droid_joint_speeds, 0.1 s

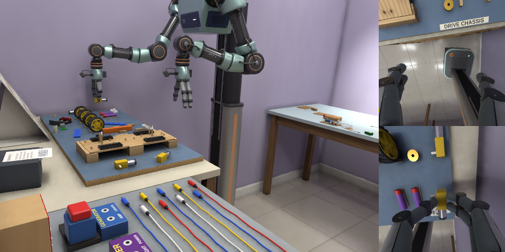R joints 26 -9 70 -8 -96 86, 553 -169 99, 0 0 -100, 13 -99 0, 14, tips 0 -16 145, 12 15 146, -12 15 146. L joints -28 8 137 8 -108 96, 257 254 147, 0 0 -100, 0 -100 0, 126, tips 0 75 145, 12 -74 147, -12 -74 147. Torso joints 934. Base. Camera 703 1399 379, -38 -89 -27, -92 38 4

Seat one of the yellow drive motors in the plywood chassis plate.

[0.03, -0.03, 0.31, -0.04, -0.34, -0.04, 1.00, 0.000, 0.000, 0.000, 0.000, 0.000, 0.000, 0.000, 0.000, 0.000, 0.00, 0.00, 0.00, 0.00, 0.00, 0.00, 0.00, 0.000, 0.000, 0.000, 0.000, 0.000, 0.000, 0.000, 0.000, 0.000, 0.000, 0.000, 0.000, 0.00]
